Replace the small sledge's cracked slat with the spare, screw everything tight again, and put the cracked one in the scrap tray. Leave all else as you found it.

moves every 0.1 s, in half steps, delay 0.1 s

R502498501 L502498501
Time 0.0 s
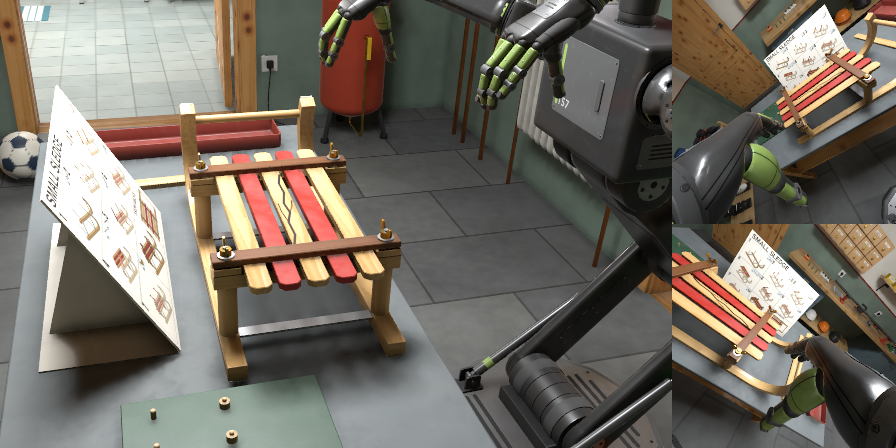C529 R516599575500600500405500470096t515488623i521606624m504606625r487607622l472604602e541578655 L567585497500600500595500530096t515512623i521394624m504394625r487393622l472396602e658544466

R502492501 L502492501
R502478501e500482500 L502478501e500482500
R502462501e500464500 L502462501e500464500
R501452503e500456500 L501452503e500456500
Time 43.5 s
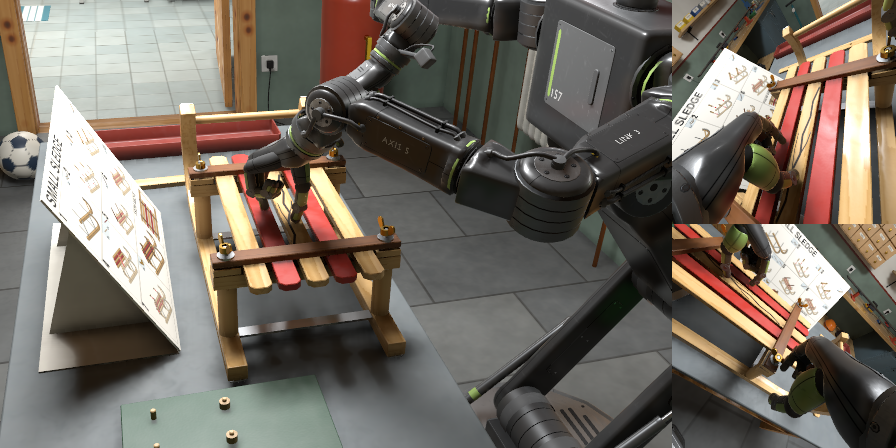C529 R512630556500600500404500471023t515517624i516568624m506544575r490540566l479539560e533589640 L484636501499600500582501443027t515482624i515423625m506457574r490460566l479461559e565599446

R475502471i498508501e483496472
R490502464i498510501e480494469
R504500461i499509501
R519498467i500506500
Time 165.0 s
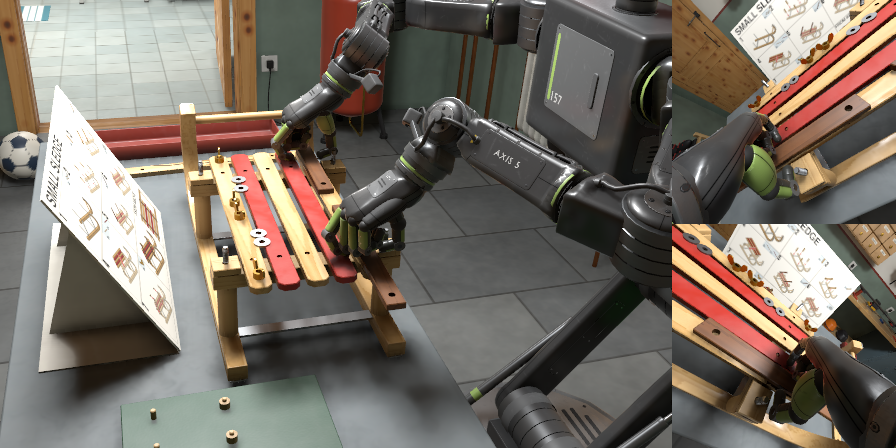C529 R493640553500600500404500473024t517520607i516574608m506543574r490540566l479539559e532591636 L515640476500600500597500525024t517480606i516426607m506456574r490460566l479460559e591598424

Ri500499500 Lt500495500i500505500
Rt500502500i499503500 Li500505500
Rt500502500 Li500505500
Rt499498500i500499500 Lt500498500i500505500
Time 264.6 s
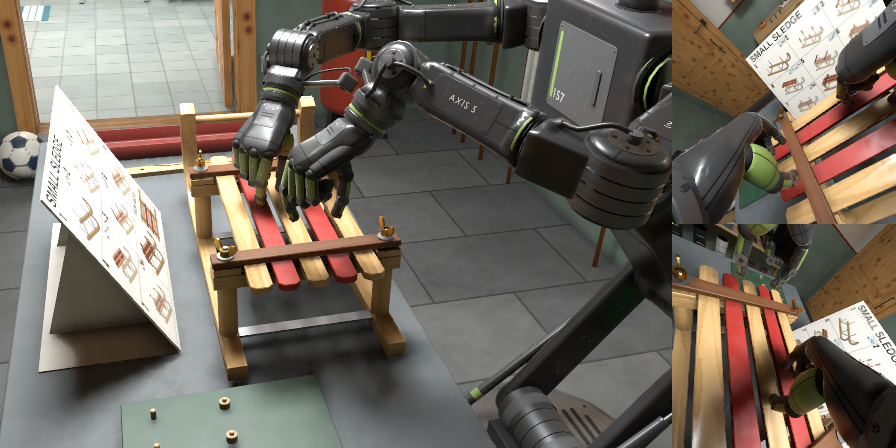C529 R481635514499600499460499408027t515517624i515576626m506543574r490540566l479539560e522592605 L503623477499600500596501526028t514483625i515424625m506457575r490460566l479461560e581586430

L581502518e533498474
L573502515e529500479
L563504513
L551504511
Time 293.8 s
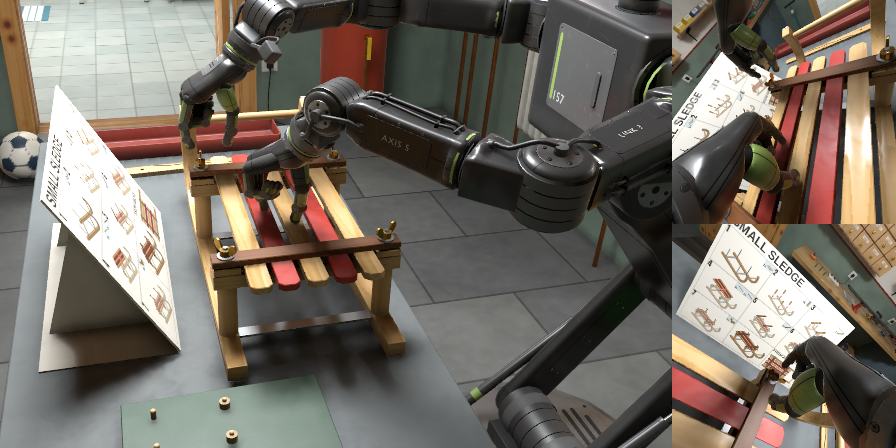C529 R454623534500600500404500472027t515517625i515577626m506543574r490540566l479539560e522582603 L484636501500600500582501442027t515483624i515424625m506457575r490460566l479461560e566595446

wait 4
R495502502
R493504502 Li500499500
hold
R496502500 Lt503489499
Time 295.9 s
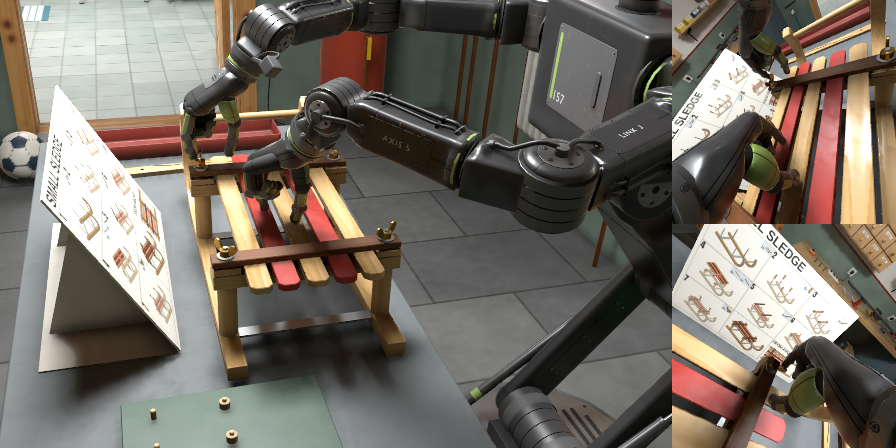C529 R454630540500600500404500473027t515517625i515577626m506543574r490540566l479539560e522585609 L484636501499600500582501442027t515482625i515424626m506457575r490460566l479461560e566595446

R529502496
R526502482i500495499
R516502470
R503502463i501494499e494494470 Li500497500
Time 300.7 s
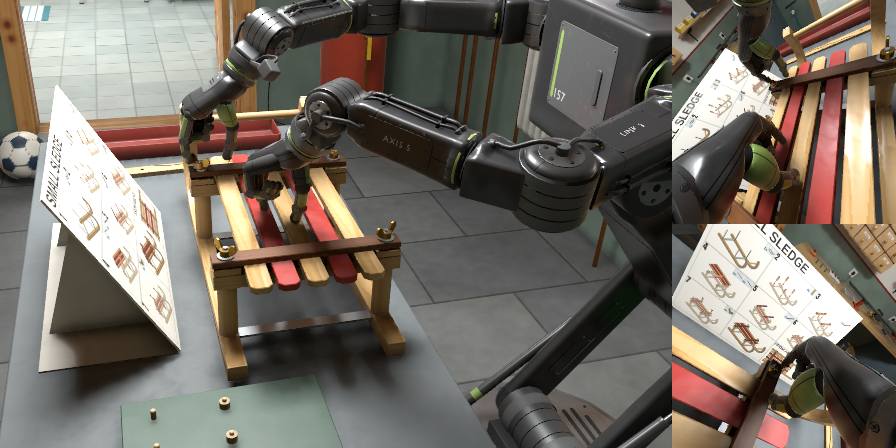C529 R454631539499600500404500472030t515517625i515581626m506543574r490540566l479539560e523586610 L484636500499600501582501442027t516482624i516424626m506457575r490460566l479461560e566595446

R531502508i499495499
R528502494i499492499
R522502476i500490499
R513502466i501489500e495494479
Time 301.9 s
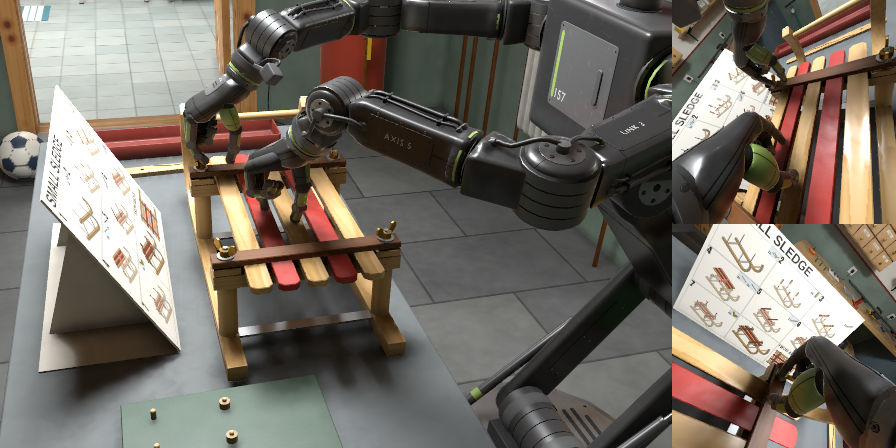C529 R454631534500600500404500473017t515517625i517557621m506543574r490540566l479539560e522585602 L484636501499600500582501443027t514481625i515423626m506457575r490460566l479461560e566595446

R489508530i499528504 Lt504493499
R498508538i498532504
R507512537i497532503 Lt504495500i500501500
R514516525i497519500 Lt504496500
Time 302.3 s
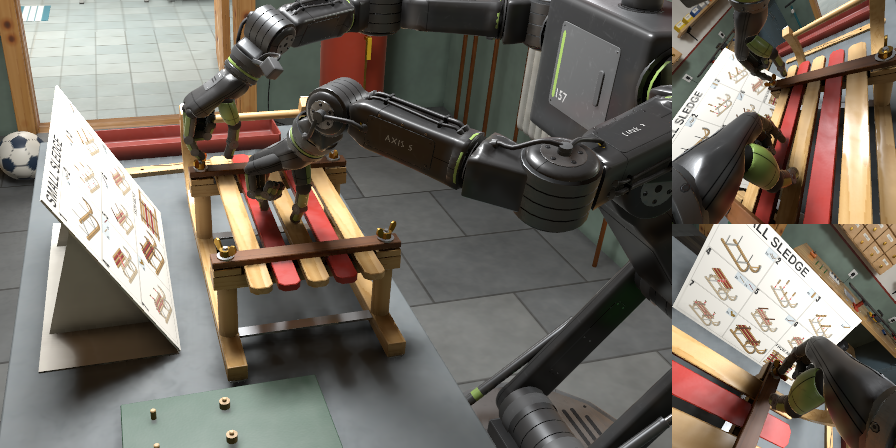C529 R454629537499600500404499472025t515517625i517572625m506543574r490540566l479539560e522585607 L484636500499600500582501443026t515480624i516421625m506457575r490460566l479461560e566595446

R515502506i499493500 Lt503494500i499500500
R511498498i500487500 Lt503493500
Ri500488500 Li499498501
R501500498
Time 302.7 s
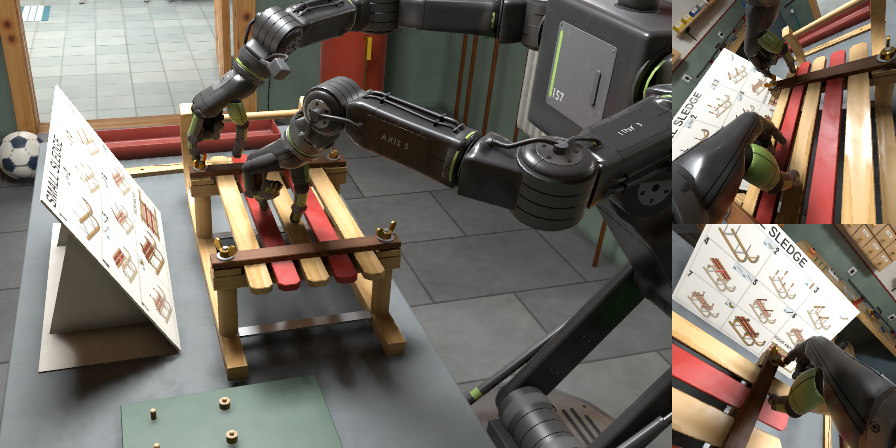C529 R457631541500600500404500473029t515517625i515580626m506543574r490540566l479539560e523586612 L484636501500600500582500442028t515483624i515424625m506457575r490460566l479461560e566595446

Ri500496500
Lt504492500
R500502500i501495500
R507502498 Lt504491500
R510502495i501494499
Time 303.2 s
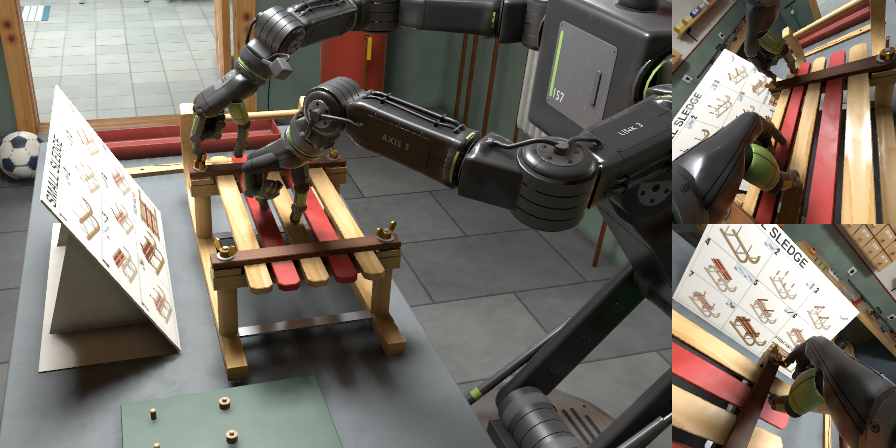C529 R457631541500600500404500473029t515517625i515579626m506543574r490540566l479539560e523586612 L483636501499600500582501442028t515484624i515425626m506457575r490460566l479461560e566595446

R511502494 Li500497500
R511502489i501491499
R509500486i502491499 Li500496500
R507500488i502490499 Lt504490499
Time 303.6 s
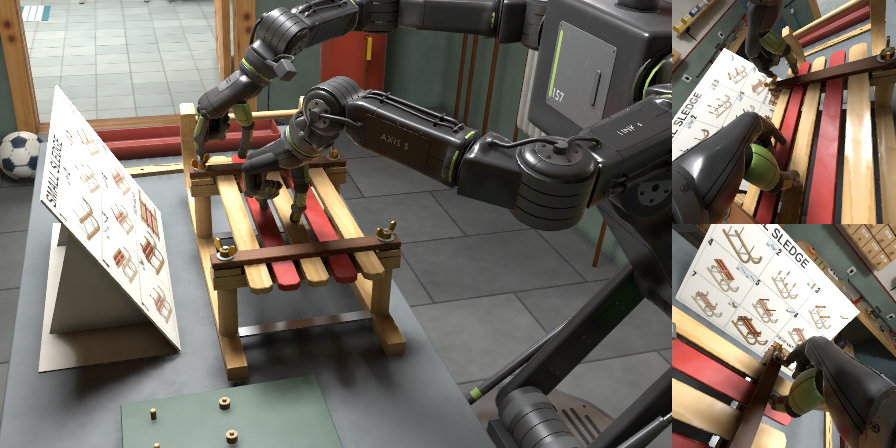C529 R459632540500600500404500473029t515517625i514580625m506543574r490540566l479539560e523586613 L483636501500600500582500442028t515484625i515425625m506457575r490460566l479461560e566595446

R506500489i502490499
Ri502490500
Ri503489500
Ri503489499 Li499496501
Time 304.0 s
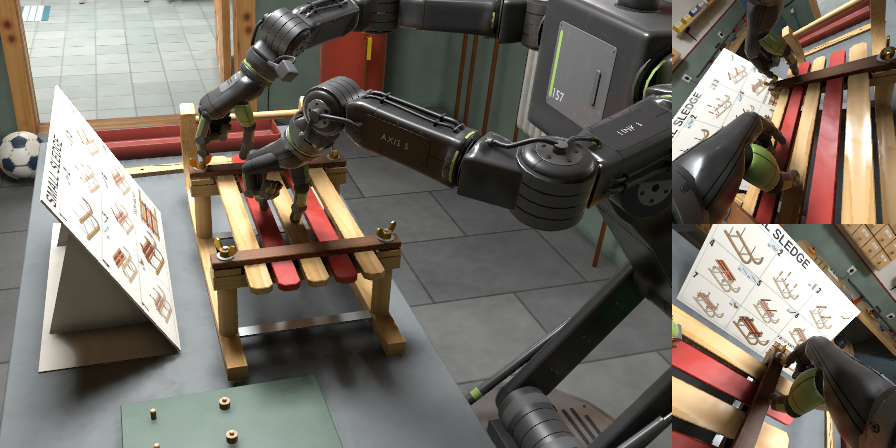C529 R460631539500600500404500474028t515517625i514578626m506543574r490540566l479539560e523586612 L483636501500600500582500442028t515483624i515424625m506457575r490460566l479461560e566595446

Ri503489499
hold
Ri502490499 Lt504489500
Ri502490499
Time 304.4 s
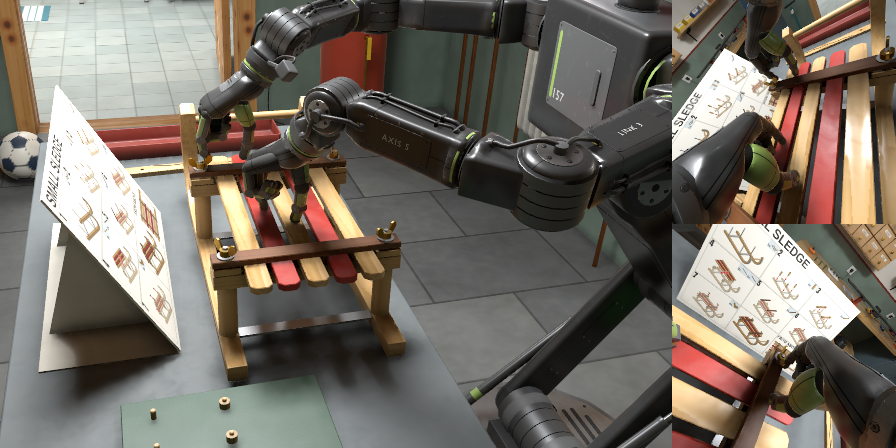C529 R460631539500600500404500474027t515517625i515576625m506543574r490540566l479539560e523586612 L483636501499600500582501442028t515484624i515425625m506457575r490460566l479461560e566595446

hold
Li499495500
R504500491i502492499
R503500486
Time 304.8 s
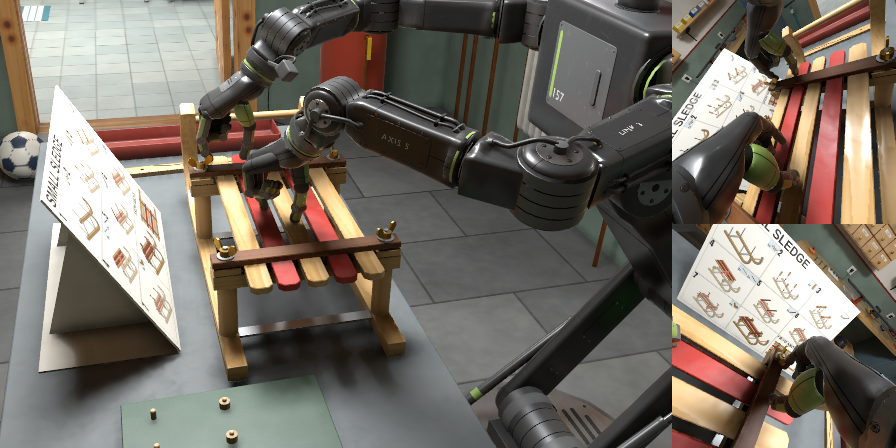C529 R460631539500600500404500474026t515517625i515575625m506543574r490540566l479539560e523586612 L484636501500600500582500442028t515483625i515424625m506457575r490460566l479461560e566595446

R503500482i502493499
R503500480
Ri502496500
Lt505490499i500495501
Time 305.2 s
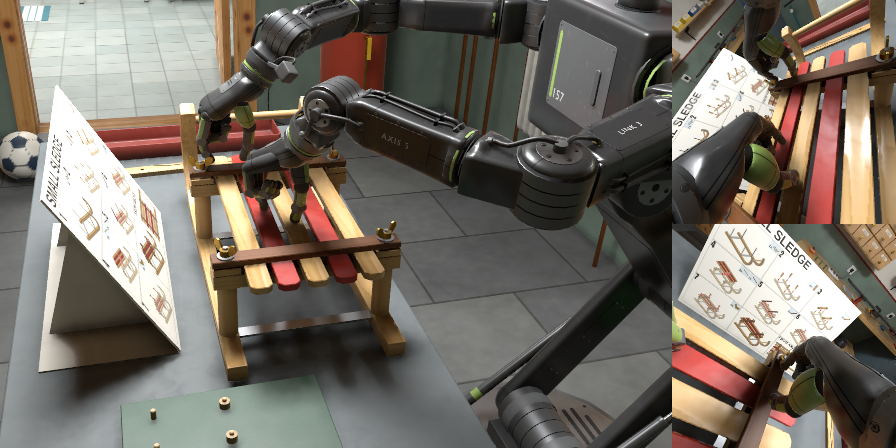C529 R460631538500600500403500474025t515517625i515572625m506543574r490540566l479539560e523586610 L484636501500600500582500442028t514483625i515424625m506457575r490460566l479461560e566595446

Ri502498500
hold
Ri501499500
hold
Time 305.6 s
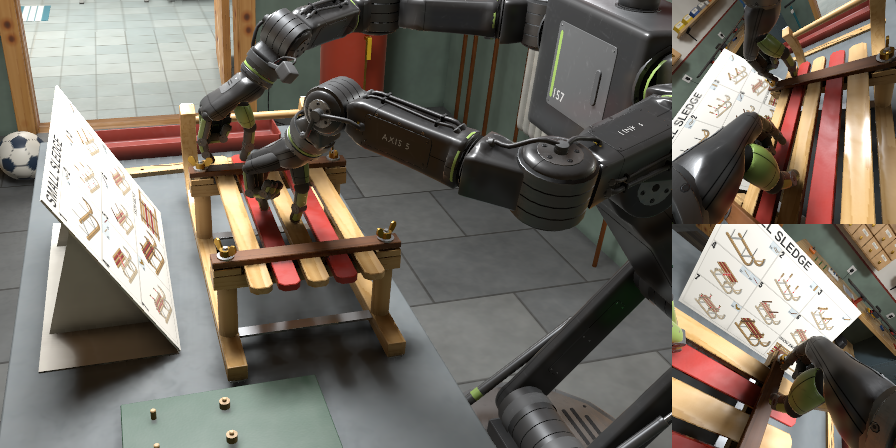C529 R460631538500600500403500474025t515517625i515573625m506543574r490540566l479539560e523586610 L484636501499600500582501442028t515483624i515424626m506457575r490460566l479461560e566595446

Ri501500500
R499500487
R498500484i502500500
R498500482i502501500
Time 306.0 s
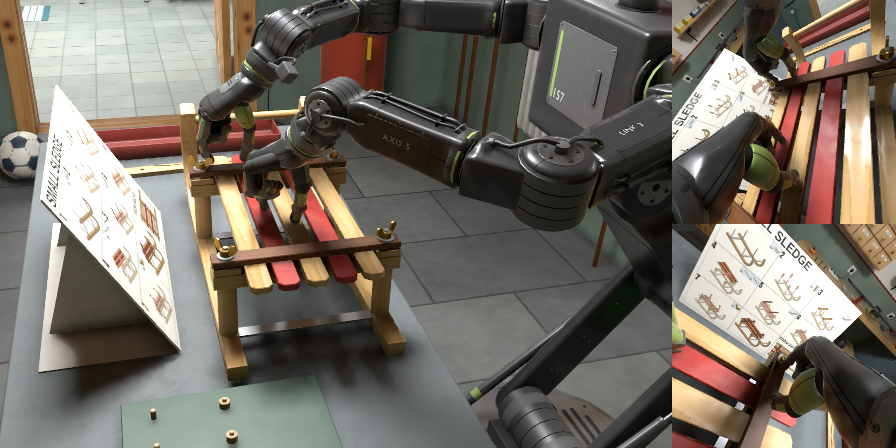C529 R460631537500600500403500474025t515517625i515573625m506543574r490540566l479539560e523586610 L484636501499600500582501442028t515483624i515424626m506457575r490460566l479461560e566595446

R497500480i502502501
Ri502503501
Ri502504501
Ri502505500 Li500496500
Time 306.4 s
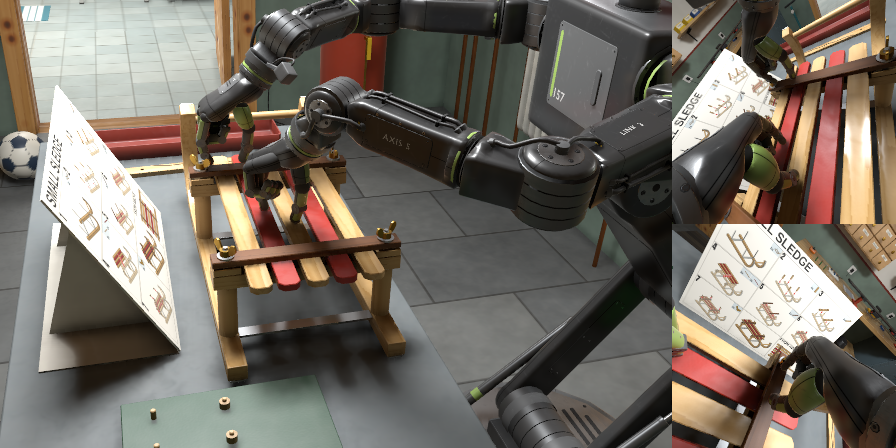C529 R460631536500600500403500474025t515517625i515572625m506543574r490540566l479539560e522586609 L484636501499600500582501442028t515483624i515424626m506457575r490460566l479461560e566595446

R499502487i502506500
hold
R500500500i502507501
R501498513i502507501e503494525
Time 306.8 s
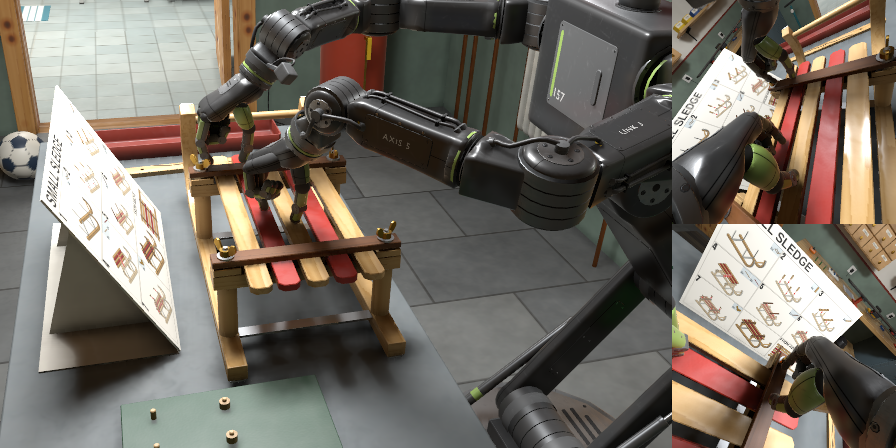C529 R460631536500600500403500474026t515517625i515573625m506543574r490540566l479539560e522586609 L484636501499600500582500442027t515482624i515423625m506457575r490460566l479461560e566595446

R500494517i501506501e505488521
R495486513500498500500 L502544501
R495476507i498498500 L502530501
R495462502i498496500 L502508501t505492500
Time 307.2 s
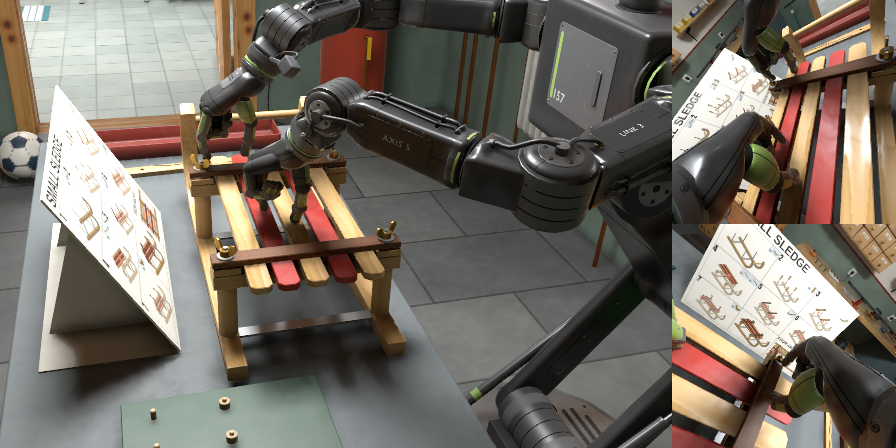C529 R460629539500600500404500472029t515517625i517580626m506543574r490540566l479539560e523585612 L484636500500600500582500442027t515481624i515422625m506457575r490460566l479461560e566595446

R500462504500498500500 L502476501500498500500i499498501
R507468509500494500500 L503442499t501499500
R523472528500484500500 L513420494499496502500t497506500i500502500e504458491
R538478547500472500500 L525422484499492502500t496508500i501503499e512458481
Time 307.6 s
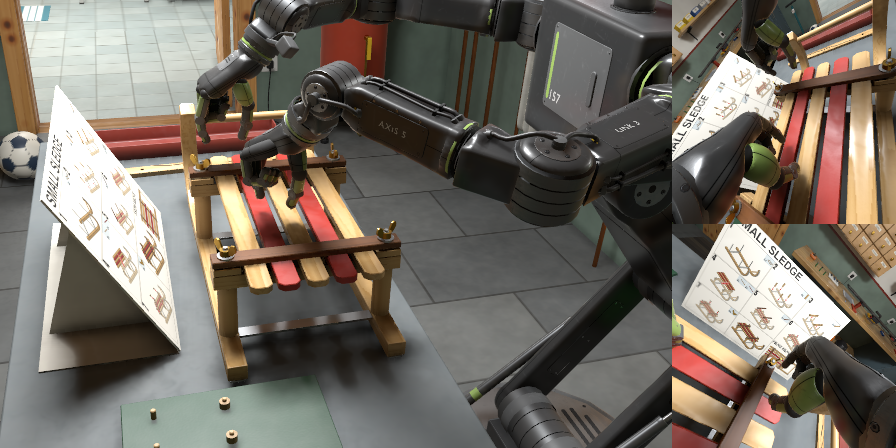C529 R460622541500600500405500469028t515517625i515577626m506543574r490540566l479539560e523581614 L483628500500600500582500443022t519475624i514420626m506457575r490460566l479461560e566592445

R543484557500466500500 L538440467500486500500t496506500i500503499e526470465
R541490556498464499500 L546460451500478500500
R541494556499464497500 L553474439500474500500
R541492556501464498500 L560482433501472498500
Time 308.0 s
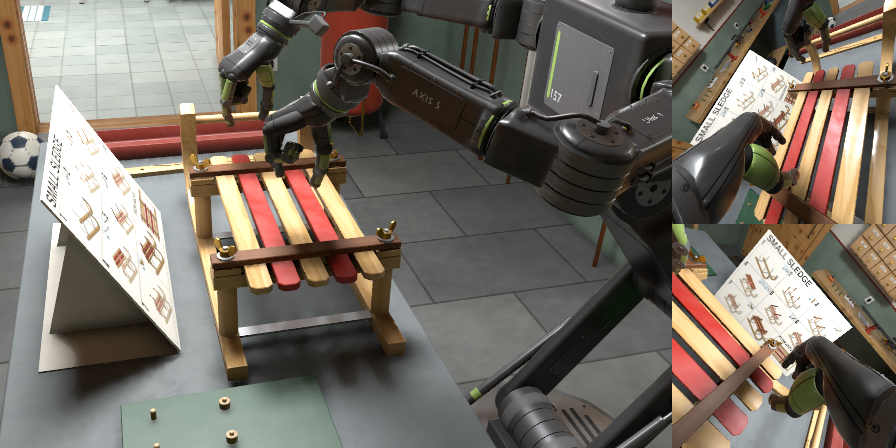C529 R470619555500600500418500443028t515517625i515577626m506543574r490540566l479539560e530582634 L494616490499600500590501457027t515482624i515424625m506457575r490460566l479461560e575585434

R541492556500462500500 L562486432501472498500
R543492557500462500500 L562486434500472500500
R542492559501464498500 L564486434500472500500
R542492559501464498500 L564486434501472498500e569490460
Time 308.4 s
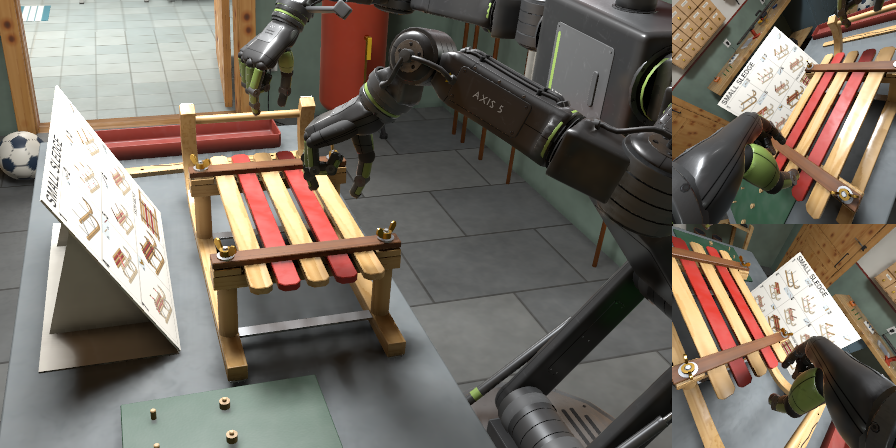C529 R479618568499600500437500422028t515517625i515577626m506543574r490540566l479539560e538584646 L507613475499600500597501478027t515482624i515424625m506457575r490460566l479461560e590584423

R542492559499462497500 L562486434499472497500
R542492559499462497500 L562486434498472499500
R540490558500464500500 L562486434500472500500
R543490557500464500500 L562486434501472498500
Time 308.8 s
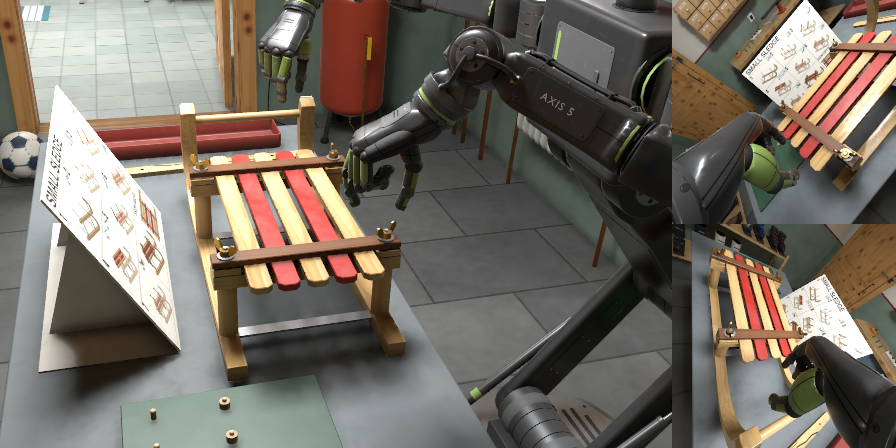C529 R486616579500600499459499409028t515517625i515577626m506543574r490540566l479539560e544585654 L519611463499600500600501497027t515482624i515424625m506457575r490460566l479461560e602582418

R543492557501462498500 L558486439499474497500
R542492559501462498500 L554488443499476497500
R540492558501464498500 L545490451500480500500
R537492555501466498500 L537490459500484500500
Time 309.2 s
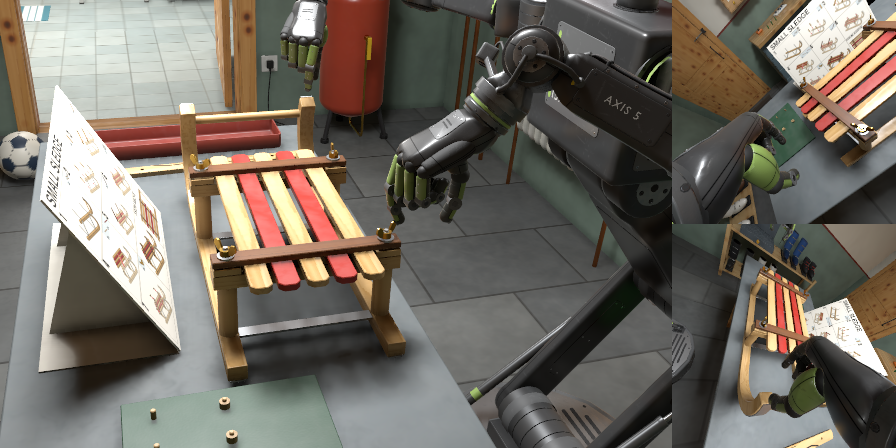C529 R496614594500600499489499401028t515517625i515577626m506543574r490540566l479539560e553586662 L533608448499600500598501518027t515482624i515424625m506457575r490460566l479461560e620582413

R532494544501472498500 L531492469498486499500
R525496535500478500500 L524494477500490500500
R514496520500486500500 L514496486500494500500
R506498507
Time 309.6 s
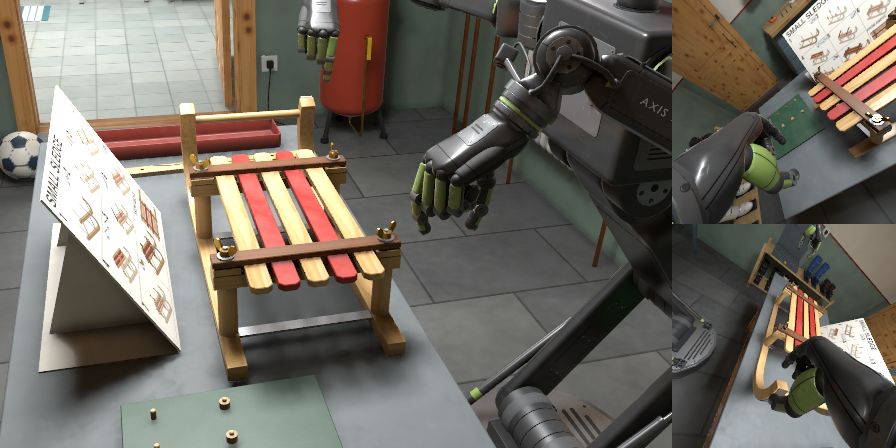C529 R501614601500600499505499400028t515517625i515577626m506543574r490540566l479539560e557586664 L538607443499600500597501525027t515482624i515424625m506457575r490460566l479461560e625583413

hold
hold
hold
hold
R504496500
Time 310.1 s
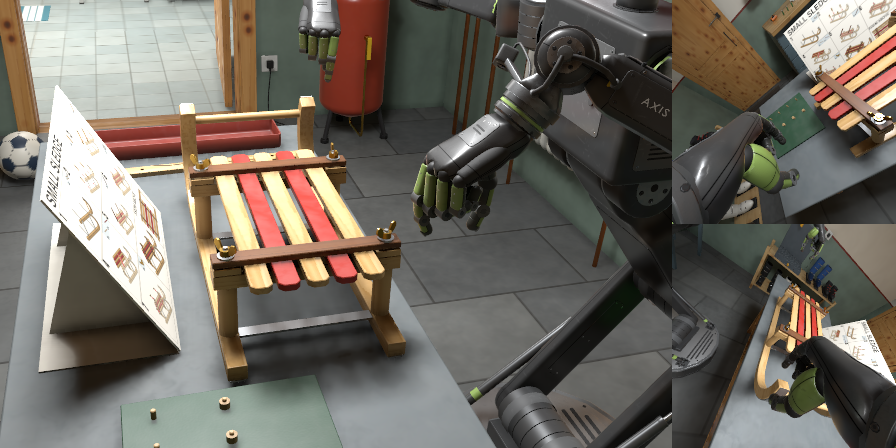C529 R501614601500600499506499400028t515517625i515577626m506543574r490540566l479539560e557586664 L538607443500600500597501526027t515482624i515424625m506457575r490460566l479461560e625582413

R506494500 L504498501
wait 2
Ri500499499
Rt500499500i500502500m500500502
Rt500491501i501511501m500500514
